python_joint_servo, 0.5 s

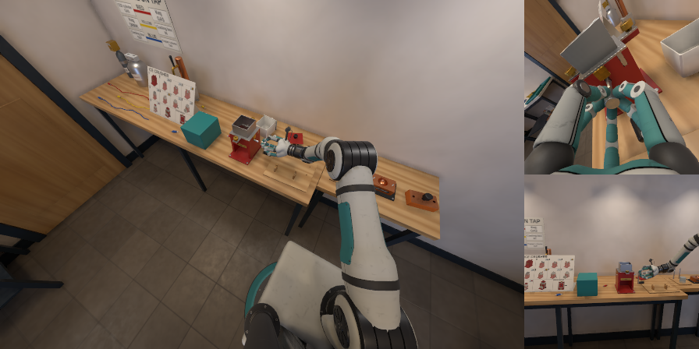R joints -29 65 78 108 62 35, 600 546 132, 2 98 -21, 1 -21 -98, 18, tips 0 -17 145, 16 -5 145, 10 14 145, -9 14 145, -16 -5 145. Torso joints 706. Base. Camera 5 225 839, 48 27 -83, 50 -87 0
arm.servo_j([-0.512, 1.132, 1.367, 1.888, 1.087, 0.605])
arm.gripper.move(0.018)
arm.move_thumb(0.000, -0.017, 0.145)
arm.move_index(0.016, -0.005, 0.145)
arm.move_middle(0.010, 0.014, 0.145)
arm.move_ring(-0.009, 0.014, 0.145)
arm.move_little(-0.016, -0.005, 0.145)
torso.move(0.706)
base.move(0.000, 0.000, 0.000)

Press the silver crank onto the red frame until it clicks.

arm.servo_j([-0.517, 1.163, 1.346, 1.918, 1.102, 0.596])
arm.gripper.move(0.003)
arm.move_thumb(0.000, -0.006, 0.138)
arm.move_index(0.002, 0.001, 0.136)
arm.move_middle(0.000, 0.000, 0.135)
arm.move_ring(0.003, 0.001, 0.134)
arm.move_little(-0.002, 0.000, 0.136)
